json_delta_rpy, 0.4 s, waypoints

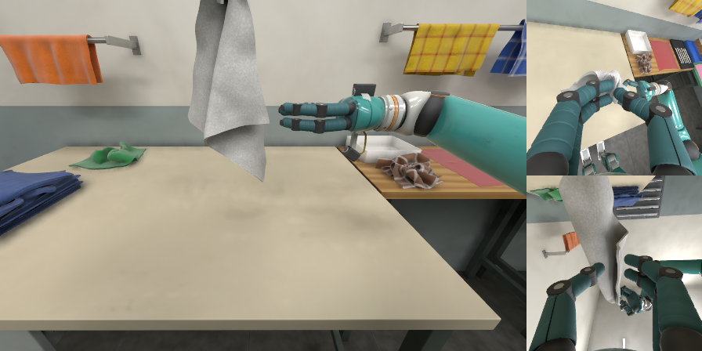R 570 -45 1012, 1 100 1, -100 1 0, 27, tips 0 -22 146, 12 22 146, -12 22 146. L 562 63 1191, 57 -45 -68, -29 -89 35, 0, tips 0 8 143, 12 -8 145, -12 -9 145. Base. Head 0 26. Camera 200 0 1074, 90 0 -44, 0 -100 0

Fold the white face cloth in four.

{"right": {"position": {"x": -2.5, "y": 28.0, "z": 2.7}, "grip": 0.20, "thumb": {"thumb_x": 0.0, "thumb_y": 0.1, "thumb_z": 0.0}, "index": {"index_x": 0.0, "index_y": -0.9, "index_z": 0.0}, "middle": {"middle_x": 0.0, "middle_y": -0.9, "middle_z": 0.0}}, "left": {"position": {"x": -0.1, "y": 0.0, "z": 0.1}, "thumb": {"thumb_x": 0.0, "thumb_y": -21.4, "thumb_z": -12.6}, "index": {"index_x": 0.0, "index_y": 17.8, "index_z": -8.8}, "middle": {"middle_x": 0.0, "middle_y": 17.2, "middle_z": -9.1}}, "base": {"forward": 0.1, "left": 0.2, "turn_left": 0.0}}
